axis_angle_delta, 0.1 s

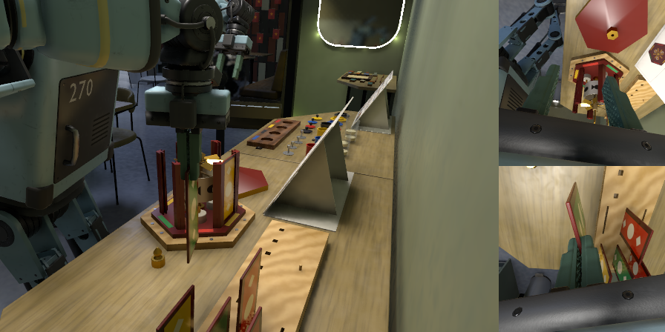R 405 -313 260, 0 -2 -100, 100 3 0, 3. L 357 353 319, -13 -40 -91, 95 -32 1, 50. Base. Camera 532 -796 468, -7 93 -37, 99 9 4

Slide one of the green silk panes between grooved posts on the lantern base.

right position: -2.9 4.7 3.3; rotation: 0.00 0.00 1.00 10.5; gripper: 0.0
left position: 0.0 0.0 0.0; rotation: 0.00 -0.99 0.11 0.1
base: 0.0 0.0 0.0
